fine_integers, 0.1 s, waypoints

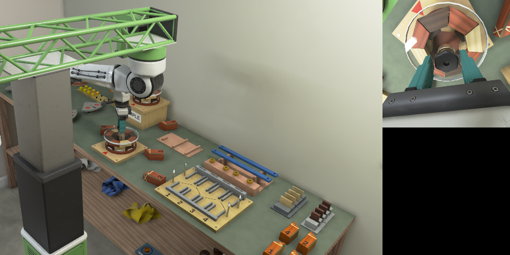R 532 362 131, 0 0 -100, 52 86 0, 51. Base. Camera -645 -992 1126, 70 54 -48, 65 -76 10
53181,36249,13082,-8416,-30241,18,5081,0,0,0

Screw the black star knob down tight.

53238,36230,13053,5303,-30927,-95,5081,-9,14,-1
